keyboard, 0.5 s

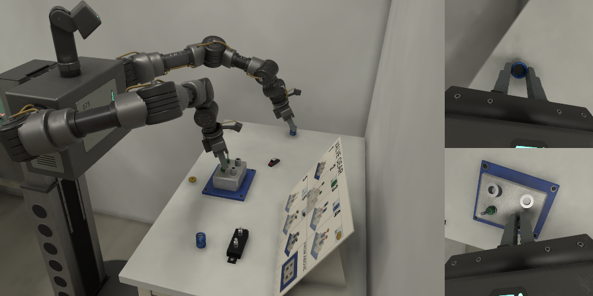R 5 736 1161, 27 96 7, 22 0 -98, 7. L 305 792 1553, 45 89 6, 12 0 -99, 28. Base. Camera 830, 0 50 87, 100 0 0

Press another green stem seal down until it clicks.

R> d1 f12 z2 L> r1 w1 x28
